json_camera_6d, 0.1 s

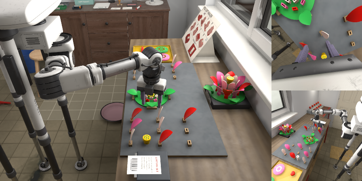R 68 54 980, 4 79 61, 94 17 -28, 59. Base. Camera 733, -3 -82 -57
{"arm": {"position": [0.068, 0.054, 0.980], "rotation": [0.326, -0.585, 0.742, 0.945, 0.168, -0.282], "gripper": 0.059}, "base": [0.000, 0.000, 0.000]}

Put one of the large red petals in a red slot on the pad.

{"arm": {"position": [0.089, 0.083, 0.937], "rotation": [0.736, -0.429, 0.523, 0.674, 0.403, -0.619], "gripper": 0.059}, "base": [0.000, 0.000, 0.000]}
